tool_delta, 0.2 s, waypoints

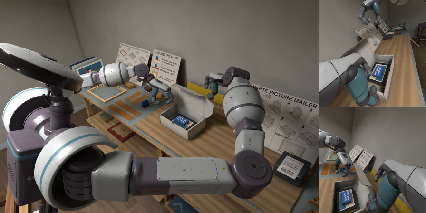R 198 642 1031, -31 92 25, -1 -26 96, 23, tips 24 27 133, 25 87 135, 8 54 93. L -46 789 1167, 2 97 -25, -99 5 12, 23, tips 24 -27 134, 26 -86 135, 8 -54 93. Base. Camera 938, -5 57 82, 100 9 0

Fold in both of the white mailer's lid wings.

R492495504496502515497t500502499i500498500m500500499 L492506494508506483499t500499500i499500499m500500499 B500500500
